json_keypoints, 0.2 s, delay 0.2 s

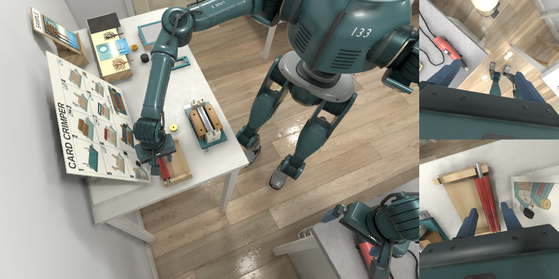R 598 -240 41, 1 0 -100, 87 -50 0, 48. L 498 299 202, 0 0 -100, 0 -100 0, 110. Base. Camera 761 78 832, -37 -27 -89, -61 79 1
{"right": {"points": [597.4, -240.6, 160.9, 568.7, -223.5, 40.8, 627.3, -257.4, 41.0]}, "left": {"points": [498.1, 299.0, 322.2, 498.5, 233.9, 202.3, 498.4, 363.9, 202.2]}, "base": [0.0, 0.0, 0.000]}

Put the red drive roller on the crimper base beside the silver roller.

{"right": {"points": [597.1, -240.8, 148.7, 568.7, -223.8, 28.5, 627.3, -257.6, 28.9]}, "left": {"points": [498.0, 299.0, 322.5, 498.4, 233.9, 202.6, 498.3, 363.9, 202.4]}}
